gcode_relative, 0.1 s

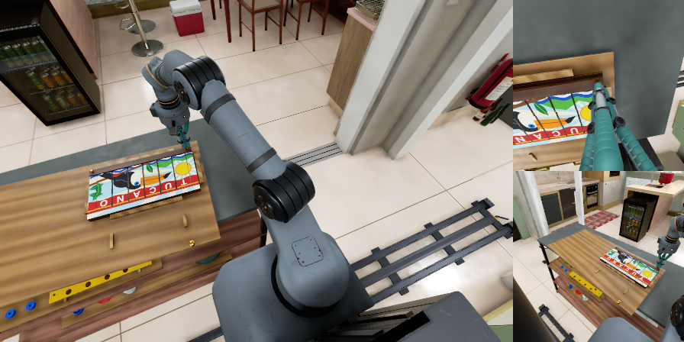R 670 152 69, 1 0 -100, 50 -86 1, 2. Base. Camera 7 141 766, 52 -22 -82, -39 -92 0

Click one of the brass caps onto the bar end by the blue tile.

G91 G1 X0.5 Y-0.2 Z0.4 A0.0 B0.0 C0.0 S26.0
